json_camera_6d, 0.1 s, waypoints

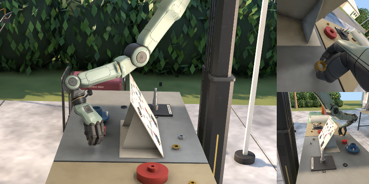R -201 208 1747, -4 95 32, 73 24 -64, 37, tips 20 28 149, 27 85 150, 5 83 150, -16 78 145. Base. Camera 816, 3 -95 -32
{"arm": {"position": [-0.201, 0.208, 1.747], "rotation": [0.679, -0.208, 0.704, 0.733, 0.241, -0.636], "gripper": 0.037, "thumb": [0.020, 0.028, 0.149], "index": [0.027, 0.085, 0.150], "middle": [0.005, 0.083, 0.150], "ring": [-0.016, 0.078, 0.145]}, "base": [0.000, 0.000, 0.000]}

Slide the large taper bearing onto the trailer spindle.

{"arm": {"position": [-0.208, 0.174, 1.742], "rotation": [0.679, -0.209, 0.704, 0.733, 0.241, -0.636], "gripper": 0.022, "thumb": [0.022, 0.046, 0.145], "index": [0.027, 0.073, 0.148], "middle": [0.006, 0.079, 0.149], "ring": [-0.016, 0.079, 0.145]}, "base": [0.000, 0.000, 0.001]}
